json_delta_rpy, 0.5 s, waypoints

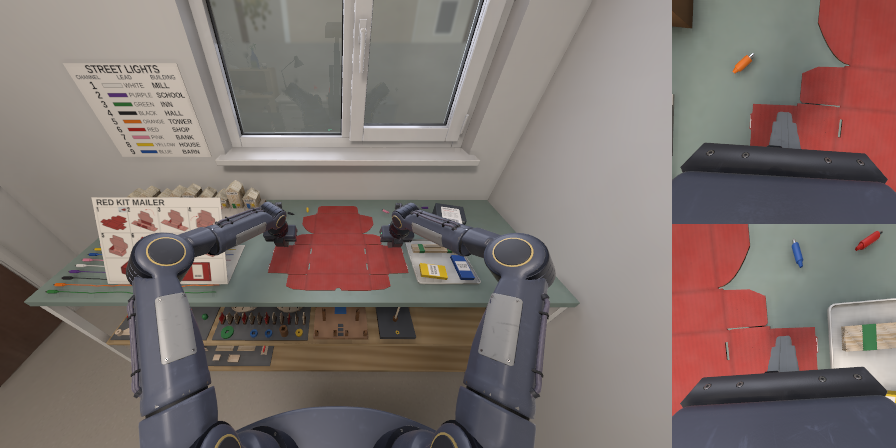R 685 -217 776, 37 1 -93, 0 -100 -1, 0. L 688 198 776, 37 0 -93, 0 -100 0, 0. Base. Head 0 40. Camera 59 0 1412, 76 0 -65, 0 -100 0

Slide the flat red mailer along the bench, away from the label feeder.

{"right": {"position": {"x": -1.7, "y": 0.2, "z": -12.0}, "grip": 0.01}, "left": {"position": {"x": -2.4, "y": 0.1, "z": -11.6}}, "base": {"forward": -0.1, "left": 0.0, "turn_left": 0.0}}
